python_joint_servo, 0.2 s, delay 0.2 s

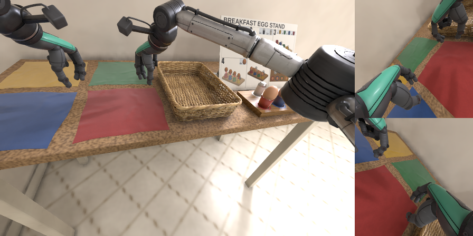R joints 123 28 -91 70 83 -64 25, 728 -84 873, -2 0 -100, 94 34 -2, 34, tips 15 23 124, 23 72 126, 6 71 125, -10 40 66, -21 39 60. L joints 120 37 -85 78 82 -67 21, 713 128 883, 0 0 -100, -93 37 0, 34, tips 15 -22 124, 24 -71 125, 6 -72 126, -10 -40 66, -21 -39 59. Torso joints 81. Base. Head -18 20. Camera 251 -29 1105, 71 -29 -65, -29 -95 11
right.servo_j([2.144, 0.490, -1.589, 1.230, 1.456, -1.120, 0.443])
right.gripper.move(0.034)
right.move_thumb(0.015, 0.023, 0.124)
right.move_index(0.023, 0.072, 0.126)
right.move_middle(0.006, 0.071, 0.125)
right.move_ring(-0.010, 0.040, 0.066)
right.move_little(-0.021, 0.039, 0.060)
left.servo_j([2.096, 0.644, -1.482, 1.355, 1.434, -1.162, 0.369])
left.gripper.move(0.034)
left.move_thumb(0.015, -0.022, 0.124)
left.move_index(0.024, -0.071, 0.125)
left.move_middle(0.006, -0.072, 0.126)
left.move_ring(-0.010, -0.040, 0.066)
left.move_little(-0.021, -0.039, 0.059)
torso.move(0.081)
base.move(0.000, 0.000, 0.000)
head.move(-0.314, 0.351)

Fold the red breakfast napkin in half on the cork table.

right.servo_j([2.074, 0.437, -1.586, 1.119, 1.443, -1.053, 0.357])
right.move_thumb(0.015, 0.022, 0.124)
left.servo_j([2.025, 0.488, -1.492, 1.142, 1.397, -1.078, 0.316])
left.move_ring(-0.010, -0.041, 0.066)
